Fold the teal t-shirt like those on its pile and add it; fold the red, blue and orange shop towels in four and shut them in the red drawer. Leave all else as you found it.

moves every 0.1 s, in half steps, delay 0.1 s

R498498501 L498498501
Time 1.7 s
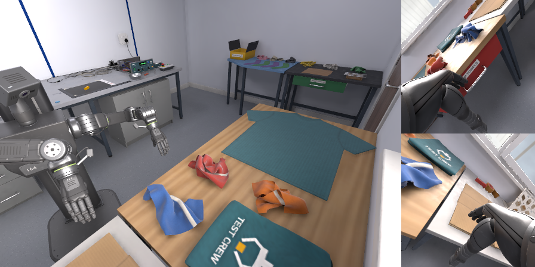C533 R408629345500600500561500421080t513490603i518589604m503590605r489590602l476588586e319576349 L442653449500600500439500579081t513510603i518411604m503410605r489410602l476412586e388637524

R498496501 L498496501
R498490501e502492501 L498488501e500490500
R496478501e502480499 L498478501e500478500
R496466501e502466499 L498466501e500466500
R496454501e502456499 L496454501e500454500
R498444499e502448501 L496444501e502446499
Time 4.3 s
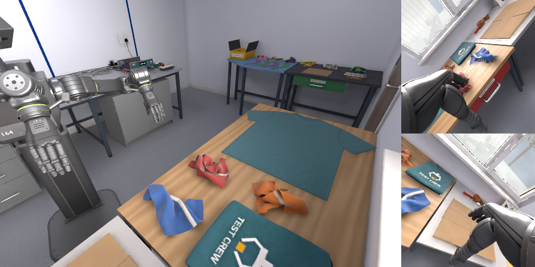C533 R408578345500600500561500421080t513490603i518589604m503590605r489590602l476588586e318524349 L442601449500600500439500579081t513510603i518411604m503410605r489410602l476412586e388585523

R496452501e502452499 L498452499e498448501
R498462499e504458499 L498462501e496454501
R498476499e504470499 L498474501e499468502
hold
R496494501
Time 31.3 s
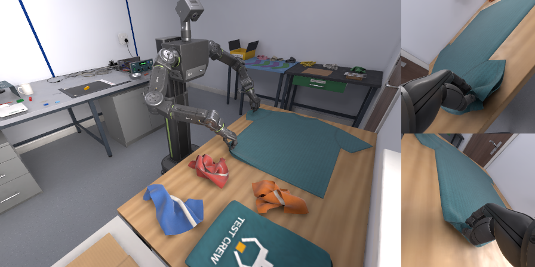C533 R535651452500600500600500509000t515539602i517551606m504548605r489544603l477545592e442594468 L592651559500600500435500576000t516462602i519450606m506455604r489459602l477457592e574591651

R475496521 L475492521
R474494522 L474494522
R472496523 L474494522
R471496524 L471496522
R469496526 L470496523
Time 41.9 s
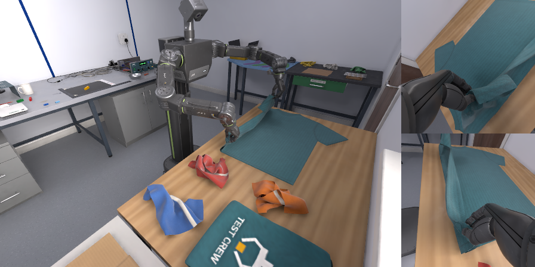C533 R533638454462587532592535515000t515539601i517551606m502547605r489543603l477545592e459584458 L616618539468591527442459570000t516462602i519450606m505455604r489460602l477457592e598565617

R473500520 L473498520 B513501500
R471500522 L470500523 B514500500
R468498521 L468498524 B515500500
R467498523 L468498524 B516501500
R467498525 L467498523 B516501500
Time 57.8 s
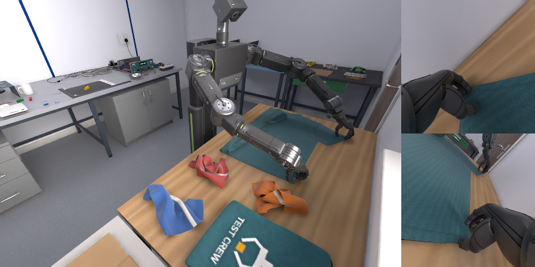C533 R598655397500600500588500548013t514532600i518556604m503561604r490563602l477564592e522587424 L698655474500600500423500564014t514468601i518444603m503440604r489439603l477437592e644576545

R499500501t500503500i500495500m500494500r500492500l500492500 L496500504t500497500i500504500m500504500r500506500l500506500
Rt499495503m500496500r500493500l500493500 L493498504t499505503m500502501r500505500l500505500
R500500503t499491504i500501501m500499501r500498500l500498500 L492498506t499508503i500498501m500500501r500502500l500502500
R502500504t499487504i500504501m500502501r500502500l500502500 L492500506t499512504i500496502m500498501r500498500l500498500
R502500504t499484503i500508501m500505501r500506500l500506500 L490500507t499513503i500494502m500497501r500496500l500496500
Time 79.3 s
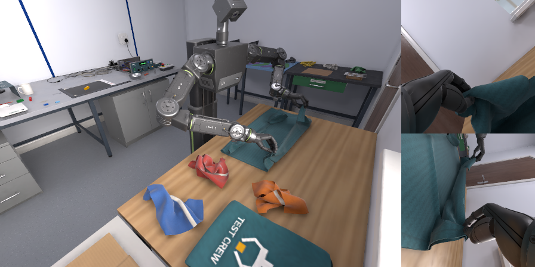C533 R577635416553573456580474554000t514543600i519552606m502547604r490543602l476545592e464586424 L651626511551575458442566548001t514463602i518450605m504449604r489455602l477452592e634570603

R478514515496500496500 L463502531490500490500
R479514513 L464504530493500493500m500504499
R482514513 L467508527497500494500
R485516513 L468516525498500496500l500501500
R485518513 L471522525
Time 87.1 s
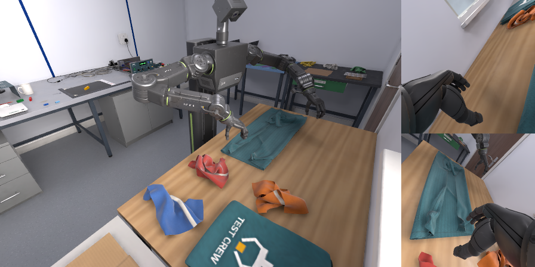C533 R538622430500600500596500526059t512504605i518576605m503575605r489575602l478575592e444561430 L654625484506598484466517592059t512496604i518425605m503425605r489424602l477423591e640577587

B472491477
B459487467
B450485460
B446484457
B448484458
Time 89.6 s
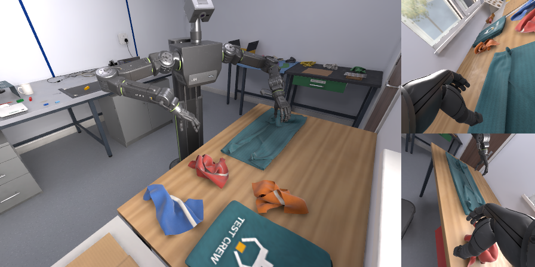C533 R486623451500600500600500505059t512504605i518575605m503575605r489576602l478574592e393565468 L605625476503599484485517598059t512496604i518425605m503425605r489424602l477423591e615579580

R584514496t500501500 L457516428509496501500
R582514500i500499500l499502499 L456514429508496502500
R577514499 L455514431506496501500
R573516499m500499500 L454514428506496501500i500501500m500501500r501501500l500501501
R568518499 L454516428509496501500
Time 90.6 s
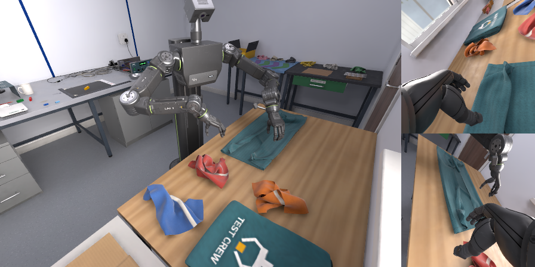C533 R517631449501600501600499506057t512504605i518574605m503574605r489575602l478574592e420588455 L587633446500600497479503598058t512496604i518425605m503425605r490425602l477424591e604591542

R547520500500492493500 L456514429507496500500e445498416
R542522500500492493500 L456516429508496502500
R539522500500492493500 L456516429508494502500
R537524501500492493500 L457516428506494501500i500501500m500501500r500501500
R534522502501492494500 L456514429506496501500
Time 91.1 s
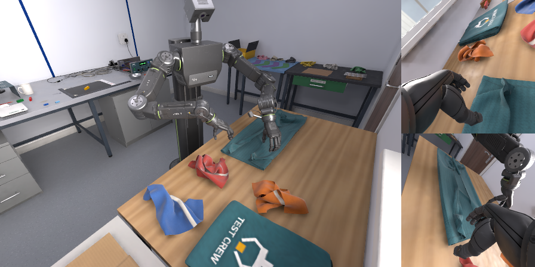C533 R528636449505600501599495513057t512504605i518574605m503574605r489575602l478574592e430594454 L577637429498600505476495597058t512496604i518426605m503426605r490425602l477424591e589590521

R530522501500492496500 L458514431506496501500
R520516502500494496500 L468510448
R511510502499496497500
hold
hold
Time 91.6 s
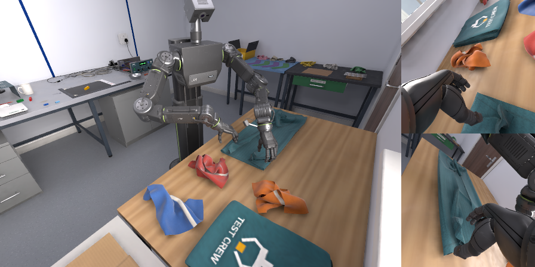C533 R533640449508600502598491518057t512504605i518574605m503574605r489575602l478574592e434596454 L570640417497600509474491596057t512496604i518426605m503426605r490426602l477424591e578587511

hold
R501498503 L501498503500500500500
hold
hold
hold
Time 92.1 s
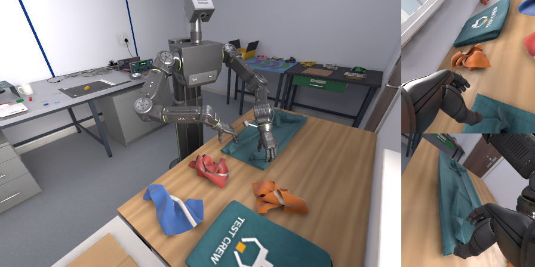C533 R533640449508600502598491518057t512504605i518574605m503574605r489575602l478574592e434596454 L570640417497600508474491596057t512496604i518426605m503426605r490426602l477424591e577587510

hold
R501498503 L502498504
hold
hold
L500498504
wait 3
R500514507 L501516503
R499530509 L503532502
R500542512 L503542502
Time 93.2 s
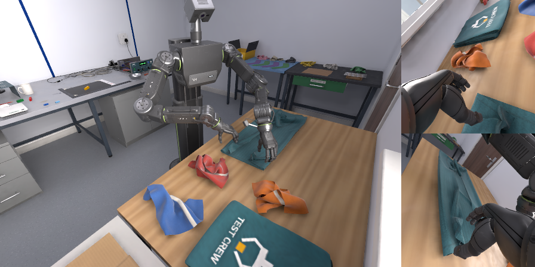C533 R533641449508600502598491518057t512504605i518574605m503574605r489575602l478574592e434597455 L570641417497600508474491596057t512496604i518426605m503426605r490426602l477424591e577588510

R499542509 L502542504
R500540507 L501538503
R500536504 L502536504
R500532504 L501532503
R501530503 L498530503
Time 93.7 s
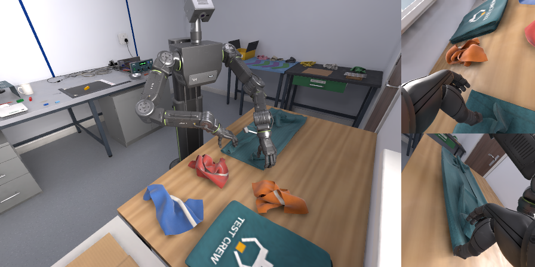C533 R533649450508600502598491518057t512504605i518574605m503574605r489575602l478574592e434600456 L570649417497600509474491596057t512496604i518426605m503426605r490426602l477424591e574590510

R500524504 L500524504
R501520503 L500518504
L500510504
hold
Lt500499500
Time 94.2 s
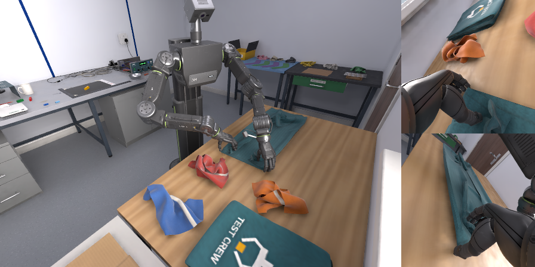C533 R533654450508600502598491518057t512504605i518574605m503574605r489575602l478574592e435602458 L570654417497600508474491596057t512496604i518426605m503426605r490426602l477424591e571591509

Ri500499500 Lm501500500
Rt501503500i500497500m500498500r500498500l499500500 Lt500497500i500502500m501502500r500502500l500502500
Rt501508500i500496500r500494500l499496500 Lt501492500i500504500r500506500l500506500
Rt501516499i500492500m500496500r500494500l500496500 Lt501484499i500509500m500504500l500506500
Rt501523497i500488499m500493499r500495500l500497499 Lt501478497i500513499m500507499r500505500l500504500
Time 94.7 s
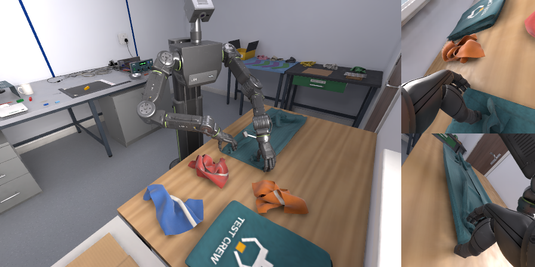C533 R533654450508600502598491518047t513512604i518571605m503572605r489570602l477568593e435602458 L570654417497600508474492596048t513488604i518428605m504428605r490431602l477430592e571591509

Rt501519497i500487499m500492499r500495500l499497498 Lt501481497i500513499m500508500r500505500l500504500
Rt500509498m500492500r500492500l499494498 Lt501490498i500509499m500507500r499507500l500507500
R501500503t500501500r500492500l499496500 Lt500497500i500504500m500505500r499507500l500507500
Rt500495501i500497500m500498500r500497500l500498500 L500500504t500503501i500499500m500502500r500503500l500503500
Rt499489502i500502500m500502500r500503500l500504500 Lt500509502i500494501m500498501r500497500l500497500
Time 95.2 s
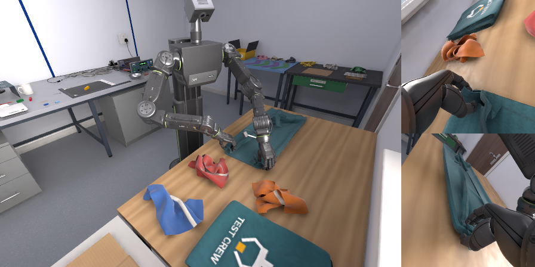C533 R533654450509600502598491518022t513527602i518562605m504563605r489561603l476563592e435602458 L570655417497600508474491596022t513474603i518441604m504438604r489439602l477438592e571591509

R501502503t499486502i500505501m500505501r500507500l500506500 Lt499514502i500492501m500495501r500494500l500494500
Rt499488502i500505501l500506500 Lt499513502r500494500l500494500
Rt500493501i500505501m500504501 L500500504t499512500i500495500m500496500
Rt500497500i500504500 Lt500508500i500496500m500497500
Ri500504500m500502500 Lt500506499i500496500
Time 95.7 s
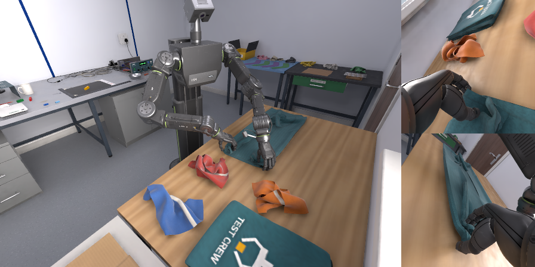C533 R533654451509600502598491518042t512512605i517566606m503567605r489567602l477569592e435602458 L570654417497600508474491596044t512490604i518434605m504433605r489432602l477431592e571592510

Rt500501500i500501500m500499500r500498500l500498500 Lt501499500i500500501m500501500r500502500l500502500
R502500501t501507500i500497500r500495500l500496500 L500502504t501490500i500504500r500506500l500506500
R503500502t501515498i500492499m500496499r500494500l500494500 L499502506t501483499i500507500m500503500
Rt502521495i500489498m500494499 Lt501479496i500510498m500505499
R503502502t501519495i500488498m500493499r500496500l500495500 L499502509t501480495i500512498m500507499r500504500l500504500
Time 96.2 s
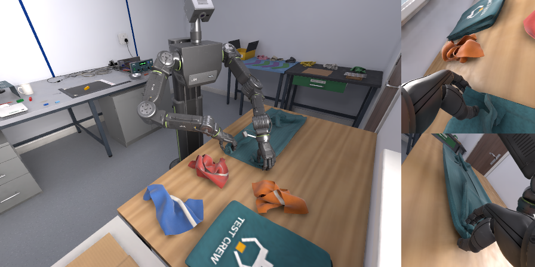C533 R534654451509600502598491518029t513522604i517563605m504565605r489562603l477564592e436602458 L570654418497600508474492596032t513480604i517437605m504435605r489437602l477436592e571592510

R503502502t501513496i500489498m500494499r500496500l500495500 Lt501485496i500510498m500507499r500505500l500505500
Rt500508498i500491499m500494500r500495500l500495500 L500498507t501490497i500507499m500506499r500506500l500505500
R503500502i500492499m500495500r500495500l500496500 L500498507t501493498i500506499m500506499r500506500l500505500
Rt500505499i500492499m500496500r500495500l500496500 L499498506r500505500l500505500
Rt500506498i500492498m500496499r500496500l501496500 Lt501495499i500505499m500504500r500504500l500504500
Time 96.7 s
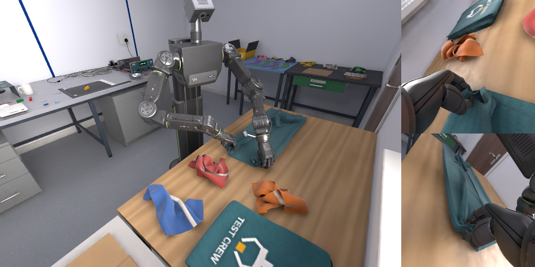C533 R535654451509600502598491518007t514536600i518554604m504556604r489556603l476557592e436602458 L570655419497600508474491596005t514464600i518449603m504445603r489445603l477443592e573592511

R502502501t500502500i500494499m500497500r500496499l501496500 L497500505t500498500i500504500r500503500l500503500
Rt500499501i500496500 Lt500501501i500502500m500501501r500503500l500503500
R501502503t500505499i500493499m500497500l500498500 Lt500497499i500505499m500502500r500503500l500503500
R501502503t500504499i500494499r500497500l500498500 L500500504t500499500i500503499m500502500
Rt500506498i499494498l500498500 Lt500498500
Rt500509496i499492497m500496499r500497500l500498500 Lt500492497i499507498m500503499r500502499l500501500
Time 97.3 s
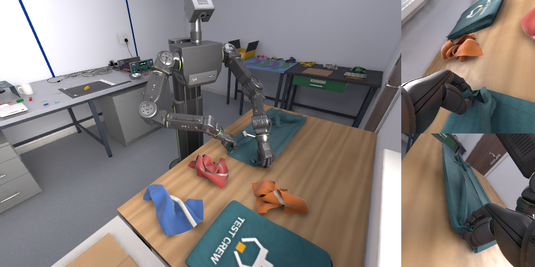C533 R535654451509600502598491518004t514535602i517552605m504552604r489550602l477551592e437602457 L570655419497600508474491596003t514464601i518449604m504448604r489451603l477449592e573593511

Rt500508497i500493498m500497499 L500500504t501490497i499508498m500504499
Rt501511495i500491497m500496499 Lt501490496l500501500
Rt501512495i500490497 Lt501490496i500509497m500504499r500502500l500502500
Lt501489496i500510497m500505499
Rr500498500l500499500 Lr500502500
Rt501512495m500496499 Lr500502500l500501500
Lt501488495i499511496m500505498r500503500l500502500
Rt501513495i499489497 Li499512496m500506498
Rl500499500
Rm500495498r500498499
Rt501514494i500488496r500497499l500499500 Lt501487495
hold
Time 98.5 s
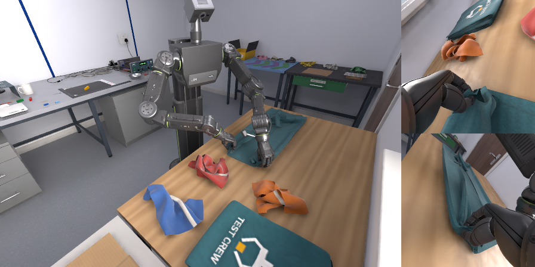C533 R535654451509600502598491518003t514535602i518552605m503551605r489548603l477548592e437602457 L570654419497600508474491596002t514464602i517450605m503450605r489454603l477454592e573593512

Lt501487494
Rl500499500 Lr501502499l500501500
Li500513496
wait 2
Rm501495498 Lt500486494m501506498
R499500502 L500498504
R502482504496500502500 L501480505497500501500
R503462507492500505500 L505458508495500504500t500485494r500502500l500501500e534490513
R506444510491500507500e507476481 L510442511491500507500m500506497
R508436514490500508500 L511434513490500508500r500502500
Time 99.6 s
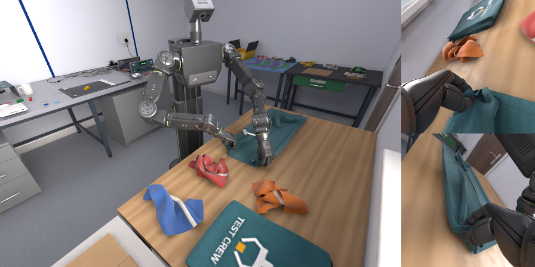C533 R535652451508600500598492518003t514535603i518552605m504551605r489548602l477547592e437602457 L570652419497600507474492596002t515464603i519450606m504450605r490455603l477455592e576593513

R511436516490500508500 L511434516490500508500i498513495m500507497
R512436519490500508500 L513434517490500508500r500502499
R514438520490500508500 L516436521489500510500
R514438523489500510500 L519436523488500512500
R517436526487500511500 L521438527486500512500
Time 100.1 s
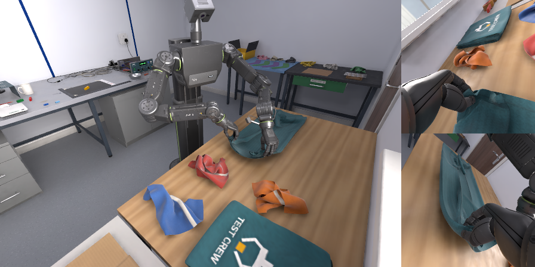C533 R537638454502600493598499518003t514535603i518551605m504551605r489547602l477547592e440597453 L572638422491600500474498597001t514464603i517450606m504451605r489456602l477455592e586591519

R522436529487500511500 L525438529486500512500
R524438533487500511500e553470481 L527438532486500512500t501485493
R527438537488500512500e558452474 L530438536486500512500
R529438541487500511500e563432468 L530438539486500512500
R532438544487500511500e570422469 L533438543486500512500
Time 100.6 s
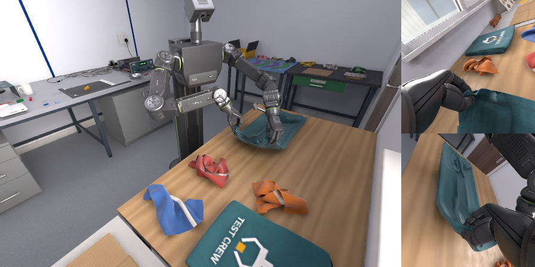C533 R542625459494599484598509518003t514535603i518551605m504551605r489547602l477547592e449591449 L578625428482598489474506596001t514464603i517450606m504451605r489457602l477455592e596590528

R533438546487500511500e572414473 L536438545486502512500
R533440546489500510500e574412481 L536442545487502511500
R523458532493500508500e553436490 L525460531490500508500
Re528462496 L513478517
R501492505
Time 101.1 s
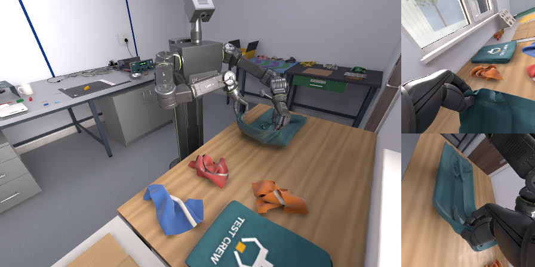C533 R549613468487596475597518517003t514535603i518551605m504551604r489547602l477547592e465573444 L585613436474594479473514595001t514464603i517450606m504451605r489457602l477455592e605588541

hold
R497498501
hold
L498498503
hold
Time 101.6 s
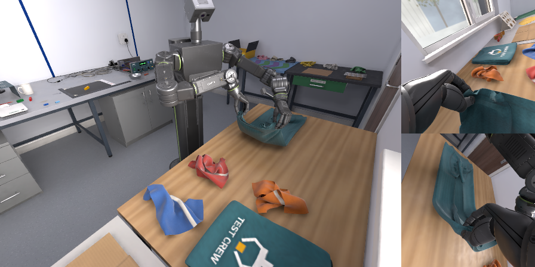C533 R549612468486596475597518517003t514535603i518551605m504551604r489547602l477547592e465572443 L585612436474594479473513595001t514464603i517450606m504451605r489457602l477455592e605588541

R497500501
hold
hold
hold
B499502500
B497508500
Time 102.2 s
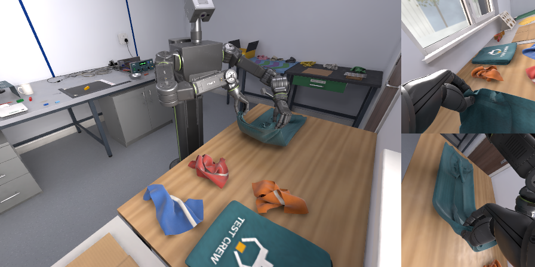C533 R549612468486596475597518517003t514535603i518551605m504551604r489547602l477547592e465572443 L585612436474594479473513595001t514464603i517450606m504451605r489457602l477455592e605588541

B494517500
R501498505 B491526500
B488535500
B485543500
B482549500
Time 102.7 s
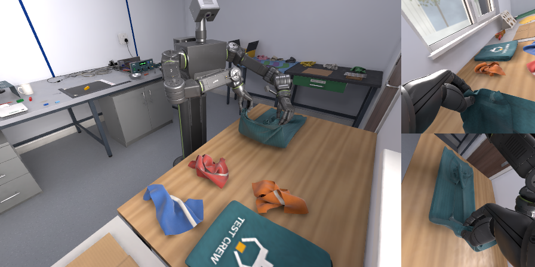C533 R557612479487596475597518517003t514535603i518551605m504551604r489547602l477547592e472572452 L594612447474594479473513595001t514464603i517450606m504451605r489457602l477455592e612588550

B480554500
B479559500
B477563500
B476565500
B477565500
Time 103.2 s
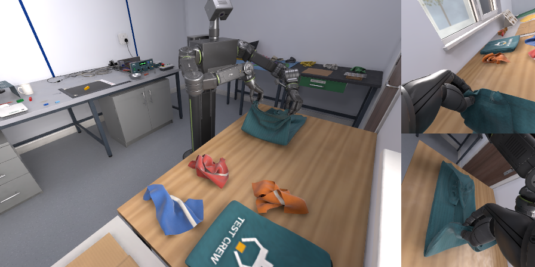C533 R578612504486596475597518517003t514535603i518551605m504551604r489547602l477547592e492572477 L615612473474594479473513595001t514464603i517450606m504451605r489457602l477455592e632588574

B477565500
B477563500
B478560500
B480555501
B482549501
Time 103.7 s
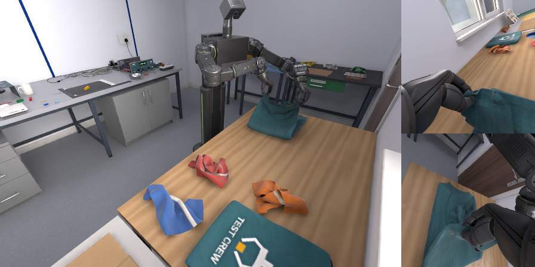C533 R602612533486596475597518517003t514535603i518551605m504551604r489547602l477547592e515572505 L638612501474594479473514595001t514464603i517450606m504451605r489457602l477455592e655588603

B485543500
B488536500
B490527500
B493518500
B497510500
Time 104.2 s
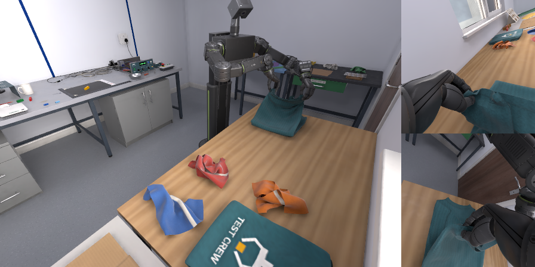C533 R616612550486596475597518517003t514535603i518551605m504551604r489547602l477547592e531572524 L652612518473594479473514595001t514464603i517450606m504451605r489457602l477455592e671588622

hold
hold
hold
hold
hold
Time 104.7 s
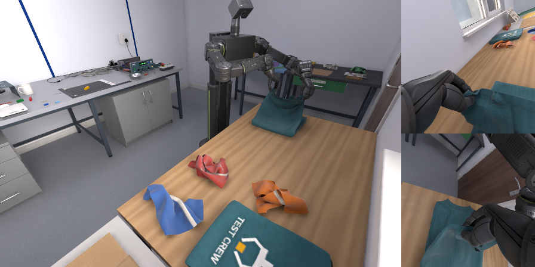C533 R616612549486596475597518517003t514535603i518551605m504551604r489547602l477547592e532572525 L652612518474594479473513595001t514464603i517450606m504451605r489457602l477455592e672588622

hold
hold
hold
hold
hold
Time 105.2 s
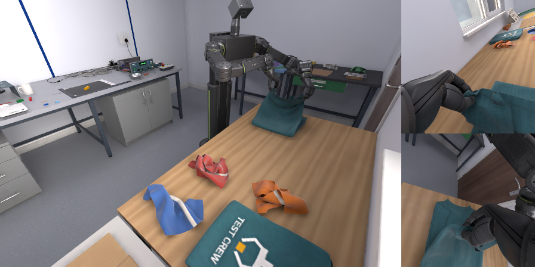C533 R616612550486596475597518517003t514535603i518551605m504551604r489547602l477547592e532572525 L652612518474594479473513595001t514464603i517450606m504451605r489457602l477455592e672588622

R508512514496500502500e518492501 L510512515492500505500
R519524523492500505500e537482504 L520526526486500512500
R525534532491500507500e551476507 L529538534480500518500
R527538533491500507500e557470511 L530540536477500519500
R524538530491500507500e556470512 L528540535477500519500
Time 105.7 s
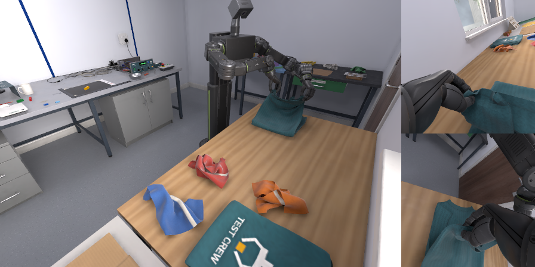C533 R619617553484595472596521516003t514535603i518551605m504551604r489547602l477547592e537570525 L655617521467590472472519594001t514464603i517450606m504451605r489457602l477455592e673591629

R521538527491500507500e556472515 L525542532477500519500
R520540526491500507500e557474518 L523542528477500519500
R517540522491500507500e553482520 L520542526478500517500
R515540521491500507500e549490520 L517542522482500515500
R512542519491500507500 L515542521484500511500
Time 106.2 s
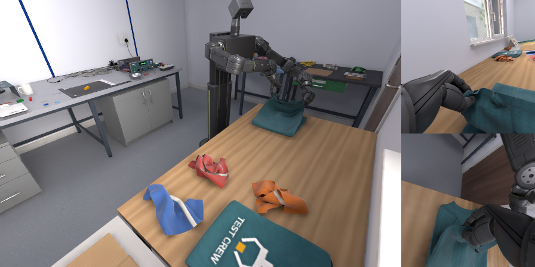C533 R624625558478591466595528514003t514535603i518551605m504551604r489547602l477547592e548564528 L660625527455579458469530590001t515464603i517450606m504451605r489457602l477455592e673596641

R512542519491500507500 L515542518487500511500
R511542516490500508500 L515542518487498511500
R511542516490500508500 L511544516488498509500
R510544515490500506500t501515493 L510544515488500509500
R508544514490500506500 L508544514489500510500
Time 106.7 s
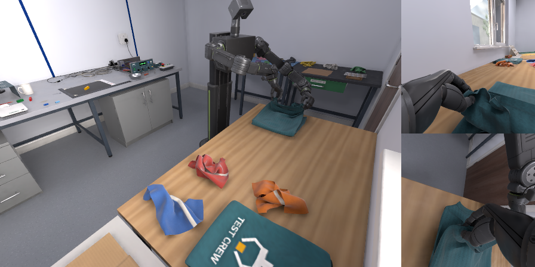C533 R627635562473587460593534512003t514535603i518551605m504550604r489547602l477547592e557566533 L664635530450571450466536587001t515464603i517450606m504451605r489457602l477455592e671602645

R507544511491500507500m500495499 L507544511489500510500
R507546511491500507500 L506546510488500509500
R506544510491500507500r501498500 L507544509488500509500
R501530505t501516493i499488496m500495498 L503530507
R500514504l500499500
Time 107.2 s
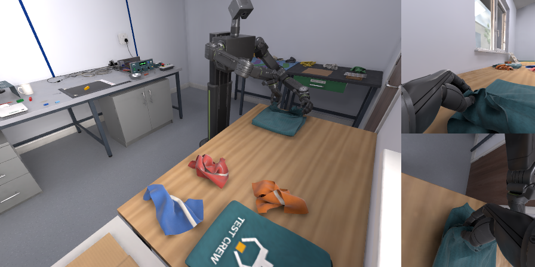C533 R629645564468583454591540509003t514534603i518551605m504550605r489547603l477547592e564573539 L666644533444562445463541583001t515464603i517450606m504451605r489457602l477455592e660614645

L497502501
hold
Rt501517493r500498499
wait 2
Rm500495498 L497498501
L496498500
L494498499
Ri499487495r500498500
